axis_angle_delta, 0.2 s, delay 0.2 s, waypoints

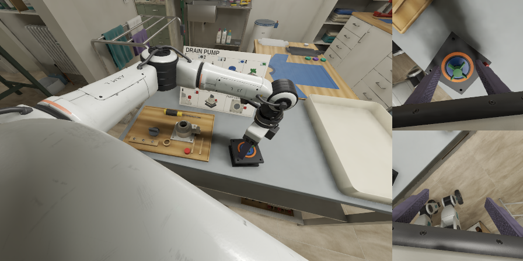R 320 -320 266, 0 0 -100, -50 -86 -1, 128. L 465 4 68, 0 0 -100, 98 -20 0, 80. Base. Head 32 52. Camera 133 40 527, 52 32 -79, 53 -85 0

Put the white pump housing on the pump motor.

right position: 0.0 0.0 0.0; rotation: 0.89 -0.31 0.34 0.3
left position: -0.7 3.1 4.0; rotation: -0.93 -0.10 -0.36 0.2
base: -0.1 0.0 0.0
